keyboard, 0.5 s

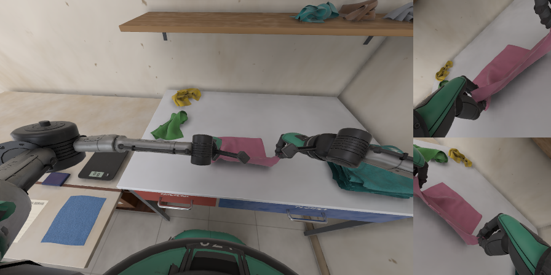R 263 421 269, 0 100 1, -6 -1 100, 0, tips 14 49 121, 21 56 126, 4 54 125, -13 48 122, -27 50 109. L 29 464 289, 1 100 0, -24 0 -97, 0, tips 14 -47 121, 19 -56 125, 4 -55 124, -13 -51 122, -27 -54 109. Base. Head 6 46. Camera 1354, 0 76 65, 100 1 0

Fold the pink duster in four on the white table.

R> d8 f24 w107 e2 L> d5 f12 w59 q2
